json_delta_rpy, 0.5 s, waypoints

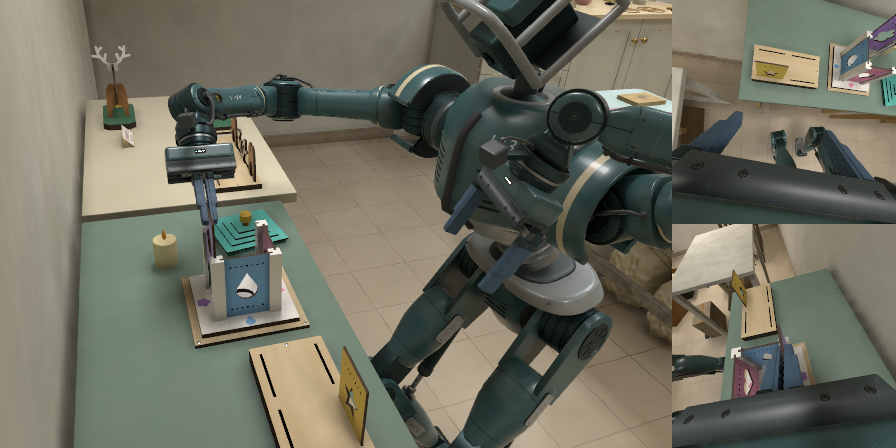R 532 -143 191, 13 76 -64, 99 -17 0, 3. L 296 211 270, 39 -20 -90, -29 -95 9, 110. Base. Camera 774 666 671, -44 -74 -50, -87 48 6

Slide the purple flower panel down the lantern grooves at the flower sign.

{"right": {"position": {"x": -0.1, "y": -0.6, "z": -63.5}, "rotation": {"roll": 0.0, "pitch": 0.0, "yaw": -0.1}, "grip": 0.00}, "left": {"position": {"x": 0.1, "y": -0.3, "z": 0.0}}, "base": {"forward": -0.1, "left": -0.2, "turn_left": 0.0}}
